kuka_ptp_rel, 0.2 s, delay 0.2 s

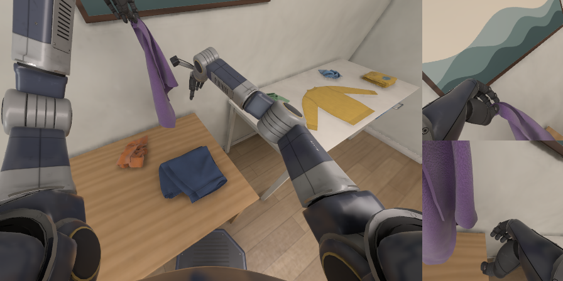R joints -8 86 -63 35 52 -60 43, 716 95 1153, 3 28 -96, 100 6 5, 59, tips 15 10 124, 21 84 125, 4 84 125, -13 84 122, -28 87 110. L joints 29 99 -40 60 43 -80 29, 703 253 1430, 43 -7 -90, -89 -17 -42, 0, tips 20 -45 121, 26 -60 126, 3 -57 125, -13 -51 122, -28 -53 109. Torso joints 690. Base. Head 0 52. Camera 111 1 1545, 62 0 -79, 0 -100 0

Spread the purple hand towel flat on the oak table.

R: GRIP(59.6)
